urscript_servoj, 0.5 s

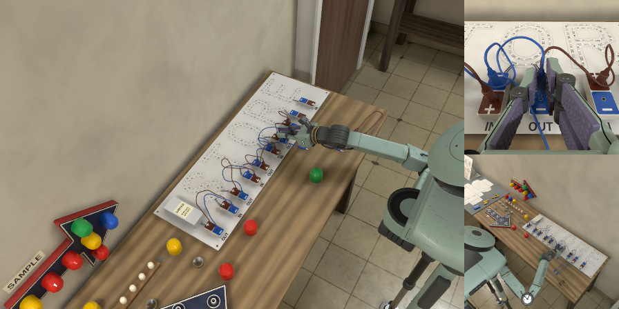R joints 100 71 -82 126 -130 48 30, 755 -244 868, 90 -1 -43, -1 -100 0, 11. Torso joints 569. Base. Camera 250 716 2102, 39 -49 -78, -84 -54 -8
servoj([1.7469, 1.2464, -1.4370, 2.1918, -2.2637, 0.8345, 0.5309])
rq_move(231)
set_torso([0.569])
set_base([0.000, 0.000, 0.0000])

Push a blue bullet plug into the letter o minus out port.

servoj([1.6296, 1.4886, -1.3797, 2.0738, -1.9172, 1.0534, 0.5091])
rq_move(234)
set_torso([0.568])
set_base([0.000, 0.000, -0.0001])
